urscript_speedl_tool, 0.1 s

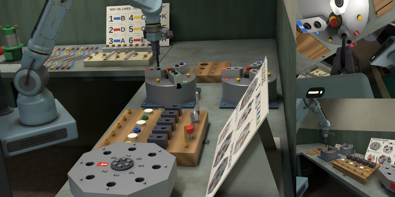R -8 424 1682, 0 100 0, -61 1 -79, 7. Base. Camera 622, -3 35 94, 100 9 0

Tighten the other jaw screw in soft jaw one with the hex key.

speedl(in_tool([0.001, 0.001, 0.016, 0.00, 0.00, -0.45]), a=5)
rq_move(255)
set_base([0.000, 0.000, 0.00])
